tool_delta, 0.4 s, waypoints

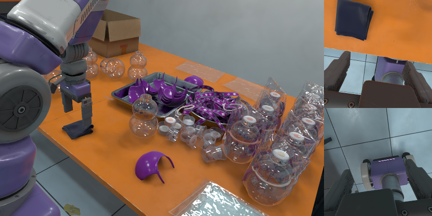R 53 356 -95, 0 100 0, -62 0 -78, 94. L -228 442 659, 0 100 1, 77 1 -63, 94. Camera 1290, 6 50 86, 99 -12 0

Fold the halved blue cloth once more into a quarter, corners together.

R500500500 L499511500500500500500
